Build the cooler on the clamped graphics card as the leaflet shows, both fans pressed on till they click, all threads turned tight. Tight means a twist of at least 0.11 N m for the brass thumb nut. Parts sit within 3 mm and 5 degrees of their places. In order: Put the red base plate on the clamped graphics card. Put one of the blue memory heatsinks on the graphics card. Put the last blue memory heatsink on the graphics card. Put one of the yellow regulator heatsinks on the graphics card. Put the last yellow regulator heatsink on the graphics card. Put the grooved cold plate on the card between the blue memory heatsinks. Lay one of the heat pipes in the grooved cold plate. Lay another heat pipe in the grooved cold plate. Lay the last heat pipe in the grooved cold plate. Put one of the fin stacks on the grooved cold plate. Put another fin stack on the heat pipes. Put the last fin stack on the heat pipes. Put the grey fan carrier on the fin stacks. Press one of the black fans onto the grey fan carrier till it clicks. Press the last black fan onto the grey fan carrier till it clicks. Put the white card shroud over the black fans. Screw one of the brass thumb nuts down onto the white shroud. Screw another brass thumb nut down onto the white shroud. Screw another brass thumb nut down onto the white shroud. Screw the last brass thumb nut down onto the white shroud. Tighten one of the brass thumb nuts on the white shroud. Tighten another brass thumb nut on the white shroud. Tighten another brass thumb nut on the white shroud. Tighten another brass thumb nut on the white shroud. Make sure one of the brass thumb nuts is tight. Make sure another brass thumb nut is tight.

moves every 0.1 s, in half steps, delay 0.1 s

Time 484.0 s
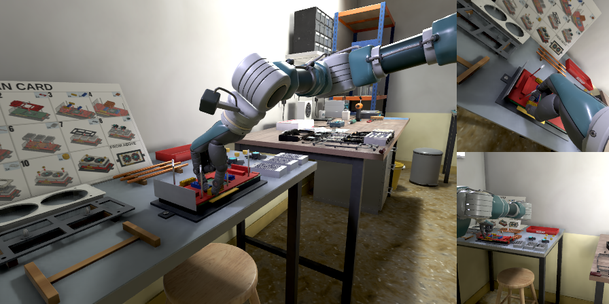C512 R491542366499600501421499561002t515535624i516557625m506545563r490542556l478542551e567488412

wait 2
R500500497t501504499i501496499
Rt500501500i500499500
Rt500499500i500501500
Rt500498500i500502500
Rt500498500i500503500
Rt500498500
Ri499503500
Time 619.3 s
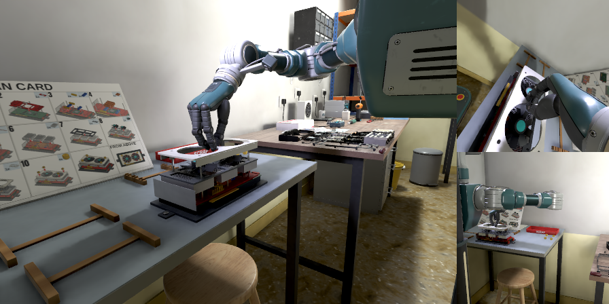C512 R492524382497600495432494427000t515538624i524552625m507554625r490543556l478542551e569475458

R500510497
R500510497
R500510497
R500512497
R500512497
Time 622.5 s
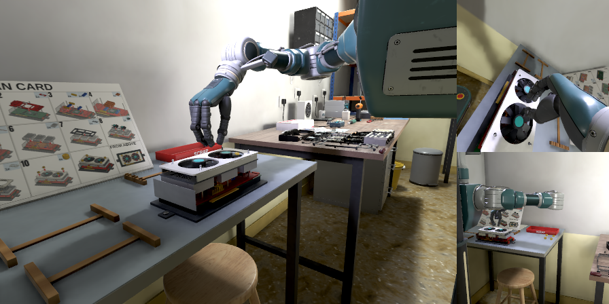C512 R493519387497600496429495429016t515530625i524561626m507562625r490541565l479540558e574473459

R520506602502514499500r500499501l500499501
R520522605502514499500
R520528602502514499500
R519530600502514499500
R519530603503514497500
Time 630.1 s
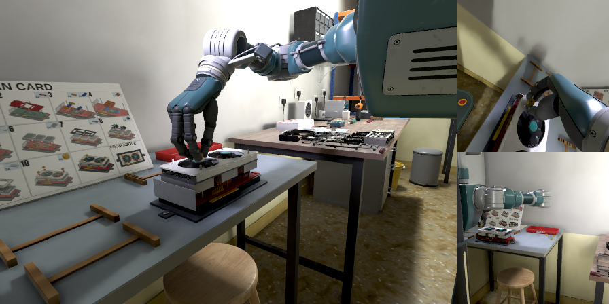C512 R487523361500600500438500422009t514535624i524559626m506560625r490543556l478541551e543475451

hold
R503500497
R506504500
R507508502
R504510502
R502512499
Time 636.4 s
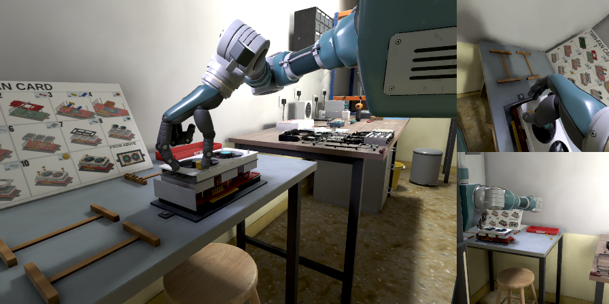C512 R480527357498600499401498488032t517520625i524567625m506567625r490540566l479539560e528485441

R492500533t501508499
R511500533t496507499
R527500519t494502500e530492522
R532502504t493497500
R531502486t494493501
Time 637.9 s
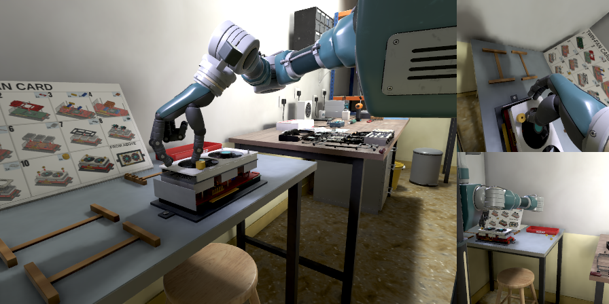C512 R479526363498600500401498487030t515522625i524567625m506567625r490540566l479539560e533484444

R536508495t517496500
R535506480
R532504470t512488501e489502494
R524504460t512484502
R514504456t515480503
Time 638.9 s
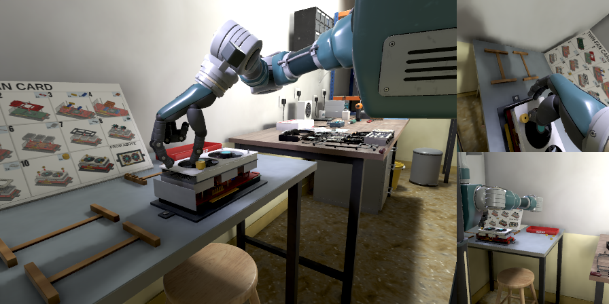C512 R478526361497600501401498487029t510523624i524567625m506567625r490540566l479539560e530484442

R521506518
R533506514t510488500
R534504505t500491500
R526504490t493498501
R517502483t484510501
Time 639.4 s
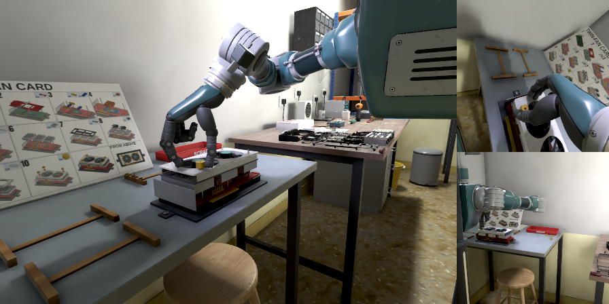C512 R484527362498600499401498488040t534512624i524567625m506567625r490540566l479539560e535485445

R506500473t482513500
R499498472t488511499e474496483
R485498473t493506499
R473498481t496505499
R470500502t496504499
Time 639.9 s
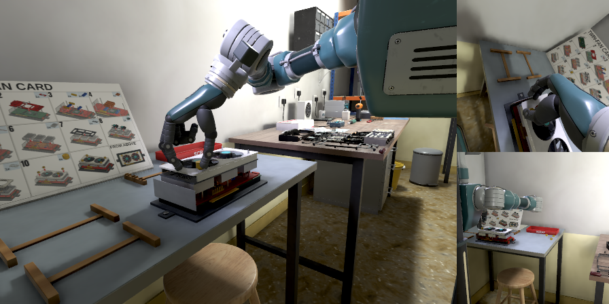C512 R482527357498600499401498488028t517524625i524567625m506567625r490540566l479539560e529485441

R474500522t497504499
R492500533t498502500
R511500533t496500500
R527500516
R533500501t499496501
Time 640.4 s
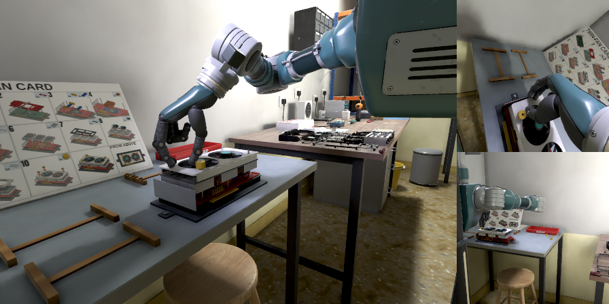C512 R481526363498600499401498488022t513530624i524567625m506567625r490540566l479539560e534485445

R527500485t501496501
R521502479t503494501
R520500477t505494501
R520500480t508497501
R516500491t507500501
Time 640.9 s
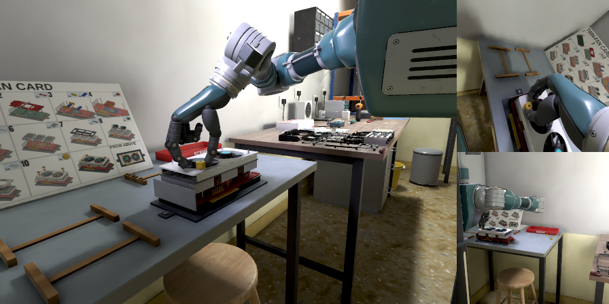C512 R486527360498600499401498488029t515524625i524567625m506567625r490540566l479539560e533486444

R511500501t501502500e509496508
R505500506e511492509
Rt498502499
hold
hold
hold
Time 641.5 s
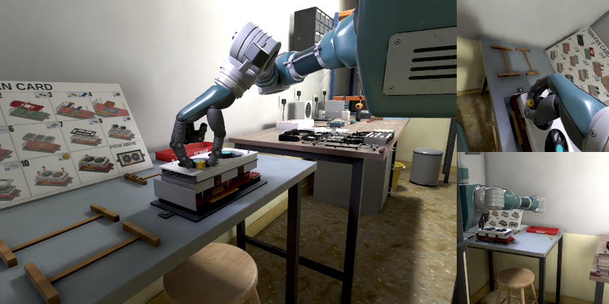C512 R487527361498600499401498488026t515526624i524567625m506567625r490540566l479539560e534485445

hold
R502500499
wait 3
R490500495
R482500495
R481500487
R487500479
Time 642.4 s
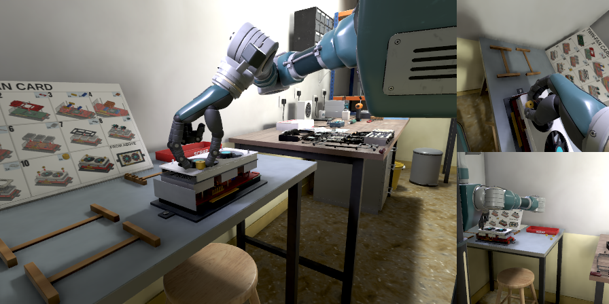C512 R485527361498600499401498488028t515524624i524567625m506567625r490540566l479539560e533485444

R480500475t501504500
R472500480t502506500
R467500499t502508499
R470500521t500509499
R492500533
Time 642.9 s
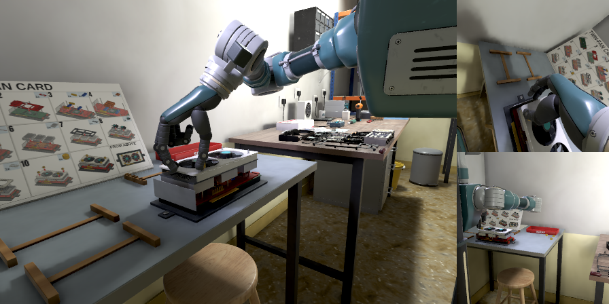C512 R480527358499600499401498488025t518527624i524567625m506567625r490540566l479539560e529485441

R512498532t497502500
R527498516t498498500
R530500501t498495501
R528502486t500492501e501498502
R521502479t502491502
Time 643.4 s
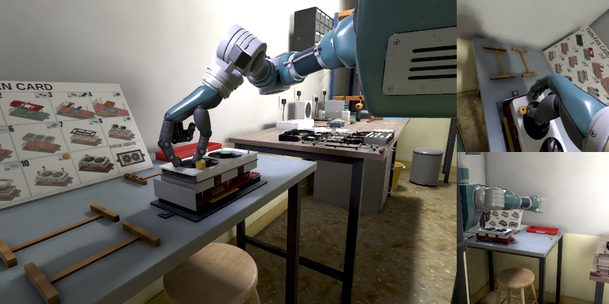C512 R483527363498600499401498488019t512533623i524567625m506567625r490540566l479539560e535485445

R512500471t505490502
R499500466t507493501
R484500469t508499500
R470500478t505503500
R469500501t503504500
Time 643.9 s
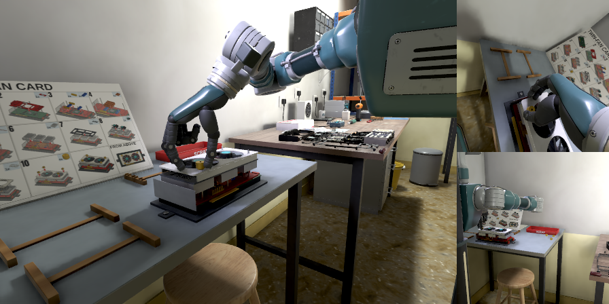C512 R483527357498600499401498488031t517521625i524567625m506567625r490540566l479539560e529486441

R473498521t500504500
R492498533t497503499
R511500533t493503499
R528502520t492500500
R532502504t493496501
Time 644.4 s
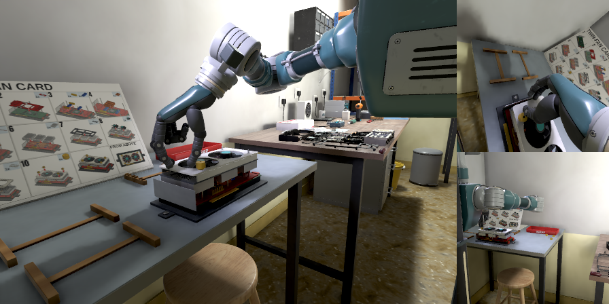C512 R480527363498600499401498488020t518532623i524567625m506567625r490540566l479539560e534485445

R531502486t496493501
R523502477t499491502
R512502471t502491502e479496489
R501500467t506493502e474500486
R485500471t508498501e472500480
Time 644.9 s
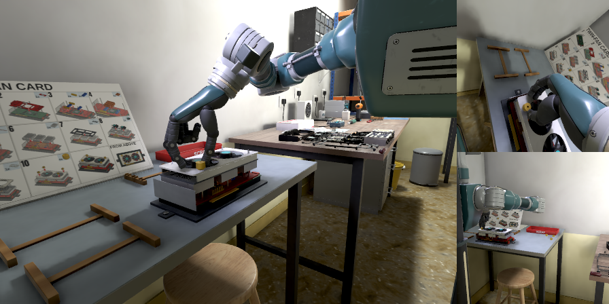C512 R485527360498600499401498488030t507522625i524567625m506567625r490540566l479539560e532485443

R473500478t509503500
R467500499t507507499
R472500519t503510499
R492500533t500508499
R511498533t495506499
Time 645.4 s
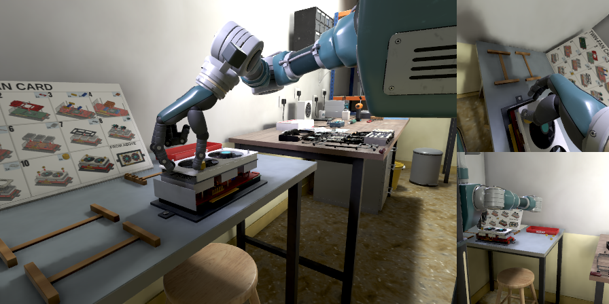C512 R478527359498600499401498488027t522525625i524567625m506567625r490540566l479539560e531485443

R527500519t493502500
R534502502t493497500
R531502486t495493501
R524502479t498490502
R523502477t501488503
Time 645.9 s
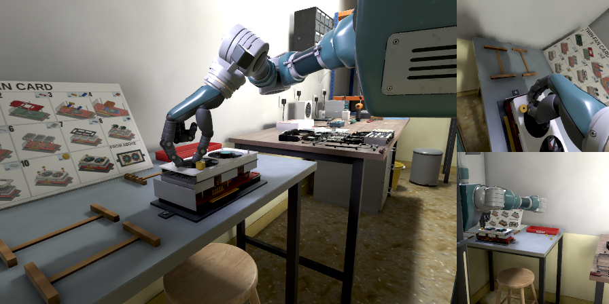C512 R483527363498600499401498488017t511535622i524567625m506567625r490540566l479539560e534485445

R524502479t505487503
R524504487t509488503
R513502497t507495501
R507500505t502502500
Rt500505499
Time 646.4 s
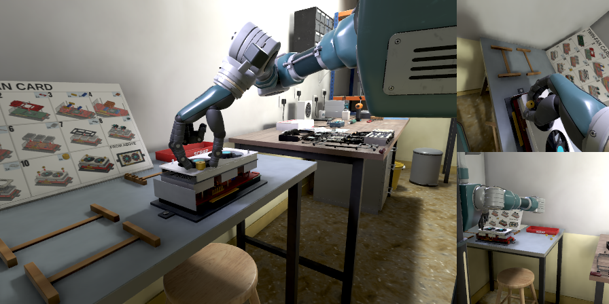C512 R487527361498600499401498488031t516521625i524567625m506567625r490540566l479539560e534486445

hold
hold
R500484497e498482504
R503468503
R505458530500498500500
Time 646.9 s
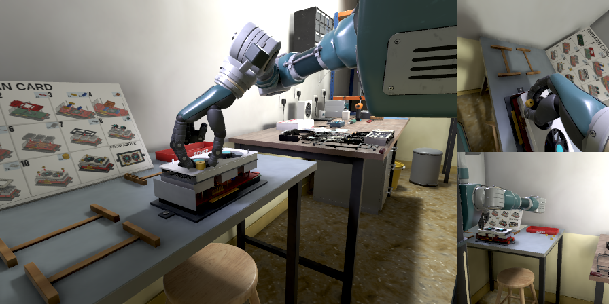C512 R487525361498600499401498488026t515526624i524567625m506567625r490540566l479539560e534483445

R510462563
R512478593500498500500
R513498606
R515512612502498499500
R515516612
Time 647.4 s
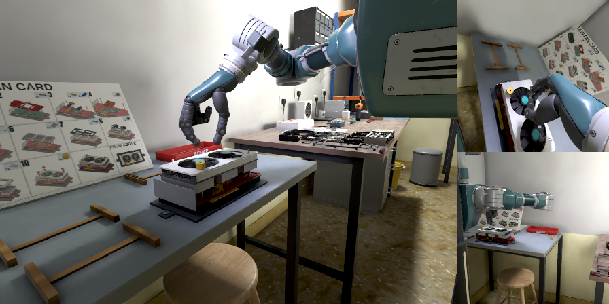C512 R490520381498600499401498486026t515526624i524567625m506567625r490540566l479539560e561478456

R517518613500498500500
R518518612500498500500e627482506
R519516613500496500500e614480496
R521516612e601480491
R524518612
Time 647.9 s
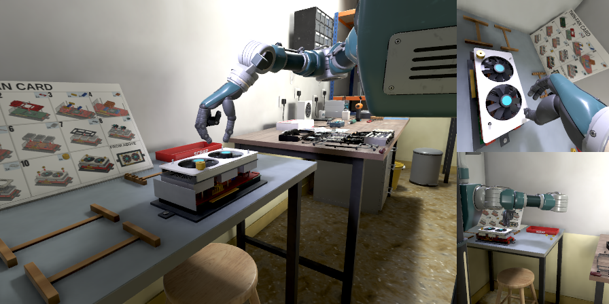C512 R494524409499600499401499484026t515526624i524567625m506567625r490540566l479539560e591474458

R525516611502498499500
R530516610
R530516610500496500500
R532518610
R534518609
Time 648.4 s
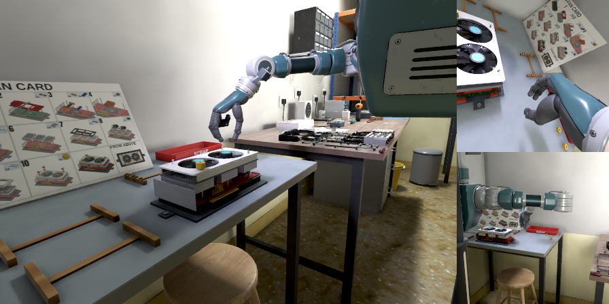C512 R501528438499600499402499482026t515526624i524567625m506567625r490540566l479539560e606472454

R535516607503498500500
R537516606503496500500
R537518606
R537524603
R532532591500498500500
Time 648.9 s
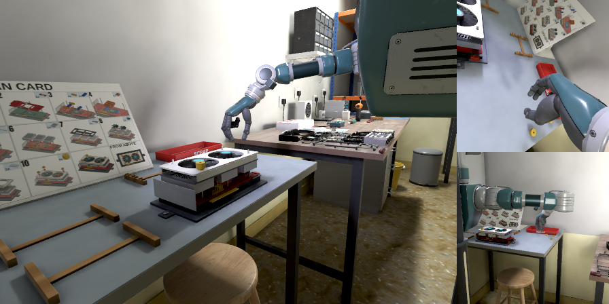C512 R509533465499600499402499480026t515526624i524567625m506567625r490540566l479539560e611471452

R526540573
R517540544502498499500
R509534519503498500500
R503518503
R502506499
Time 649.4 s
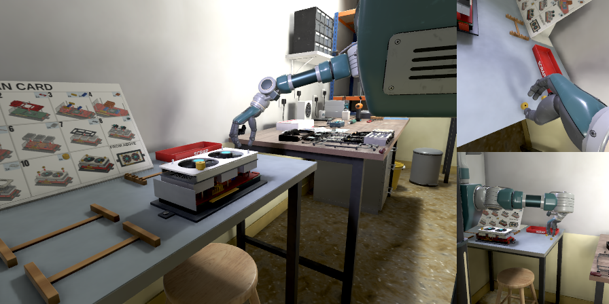C512 R514542479498600499402498479026t515526624i524567625m506567625r490540566l479539560e608473453

hold
hold
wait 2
R500496497
hold
hold
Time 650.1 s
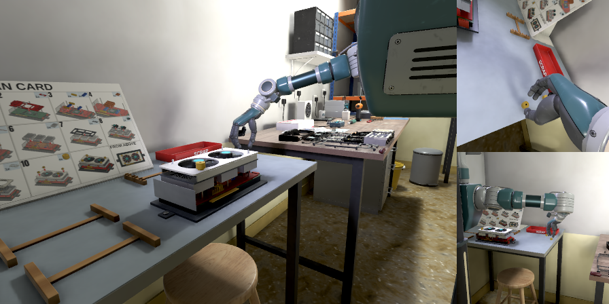C512 R514542479498600500402498479026t515526624i524567625m506567625r490540566l479539560e608473453

hold
R502510496
R503522495
R503528495500500497500
R502522496
R500512497500500500500
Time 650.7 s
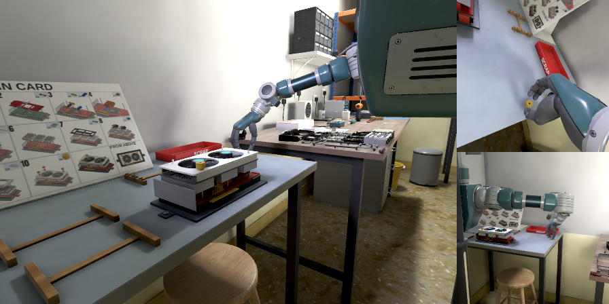C512 R514547479500600500402500479026t515526624i524567625m506567625r490540566l479539560e607474454

hold
hold
hold
Rt500504500i500496500m500495500
hold
Rt500504500i500495500m500495500
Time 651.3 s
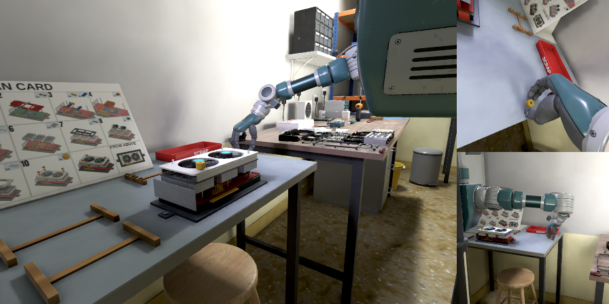C512 R514547479499600500402499479020t516528624i524565625m506563625r490540566l479539560e607474454

Rt499504500i500495500m500495500
Rt499504500i500495500m500495500
Rt500504500i500495500m500496500
Rt500501499i500500499m500499499
Rt501506498i499499499m500497498r500500498l500501499
